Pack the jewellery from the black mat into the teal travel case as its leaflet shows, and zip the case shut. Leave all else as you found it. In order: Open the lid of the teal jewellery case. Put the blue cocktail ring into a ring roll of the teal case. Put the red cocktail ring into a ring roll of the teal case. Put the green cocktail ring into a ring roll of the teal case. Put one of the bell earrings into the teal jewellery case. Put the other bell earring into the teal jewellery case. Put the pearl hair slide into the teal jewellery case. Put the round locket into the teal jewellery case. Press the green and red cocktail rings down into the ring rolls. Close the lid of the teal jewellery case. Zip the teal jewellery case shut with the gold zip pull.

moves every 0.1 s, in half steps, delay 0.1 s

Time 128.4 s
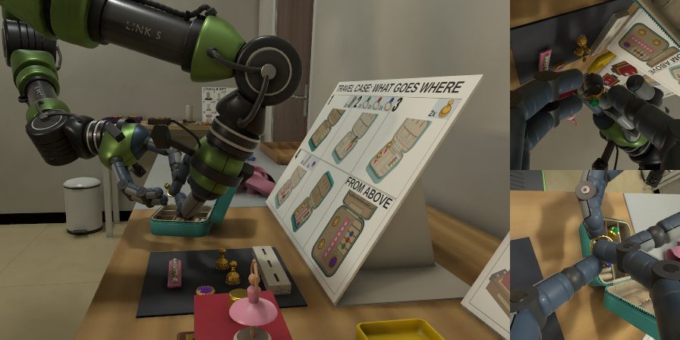C511 R475540386451556567511428568007t500497642i512507646m488535647e424463360 L468538392571545446569440541019t500519646i512483647m488483646e374480476

hold
hold
hold
hold
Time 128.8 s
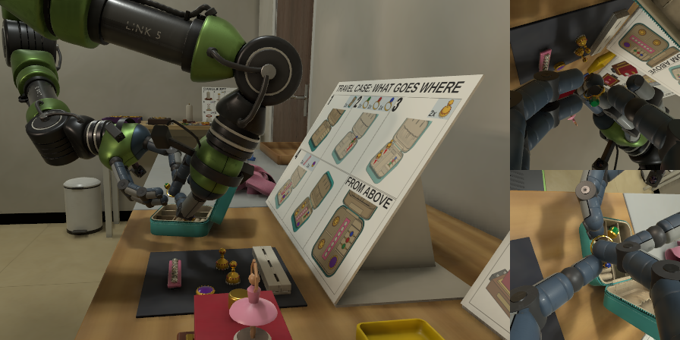C511 R475540386451556567511428568007t500497642i512507646m488535647e424463360 L468538392571545446569440541019t500519646i512483647m488483646e374480476

hold
hold
hold
hold
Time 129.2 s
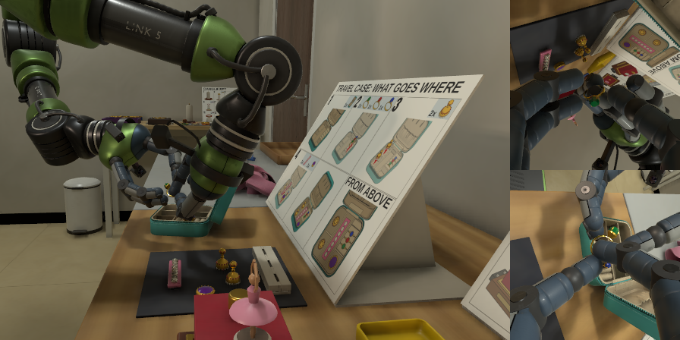C511 R475540386451556567511428568007t500497642i512507646m488535647e424463360 L468538392571545446569440541019t500519646i512483647m488483646e374480476

hold
hold
hold
hold
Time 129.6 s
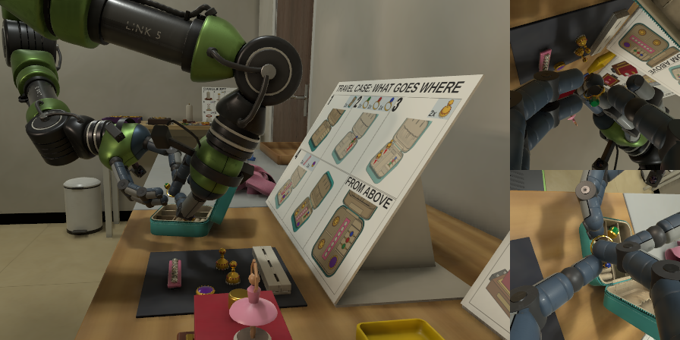C511 R475540386451556567511428568007t500497642i512507646m488535647e424463360 L468538392571545446569440541019t500519646i512483647m488483646e374480476

hold
L496498503
L494498503
L494498503
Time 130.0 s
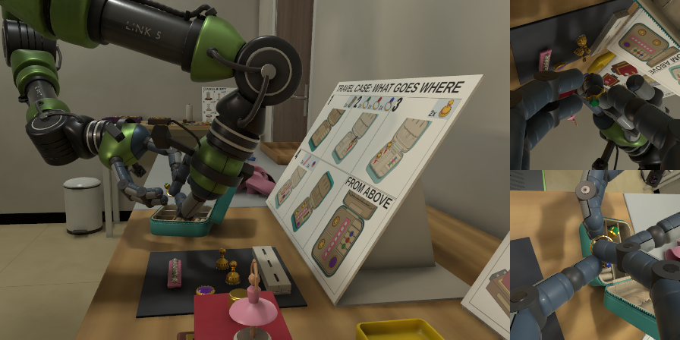C511 R475540386451556567511428568007t500497642i512507646m488535647e424463360 L468538392571545446569440541019t500519646i512483647m488483646e374480476

L496498503
hold
hold
hold
